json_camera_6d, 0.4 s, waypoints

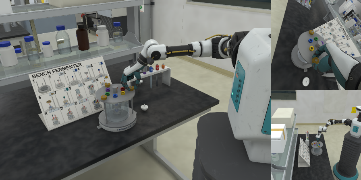R -18 -12 1155, 3 89 46, -100 5 -3, 19, tips 11 30 123, 24 61 124, 8 68 125, -10 43 56, -22 42 50. Base. Camera 710, -4 -89 -46
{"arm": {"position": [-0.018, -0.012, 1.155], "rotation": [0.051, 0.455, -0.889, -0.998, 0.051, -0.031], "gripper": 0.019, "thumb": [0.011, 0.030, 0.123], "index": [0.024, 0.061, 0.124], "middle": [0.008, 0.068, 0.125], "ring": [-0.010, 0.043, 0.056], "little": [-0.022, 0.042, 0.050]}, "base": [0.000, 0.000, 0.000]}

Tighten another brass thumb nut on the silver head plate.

{"arm": {"position": [-0.018, -0.012, 1.156], "rotation": [0.088, 0.452, -0.887, -0.996, 0.068, -0.064], "gripper": 0.004, "thumb": [0.025, 0.056, 0.113], "index": [0.022, 0.052, 0.121], "middle": [0.005, 0.048, 0.117], "ring": [-0.010, 0.044, 0.056], "little": [-0.022, 0.042, 0.050]}, "base": [0.000, 0.000, 0.000]}
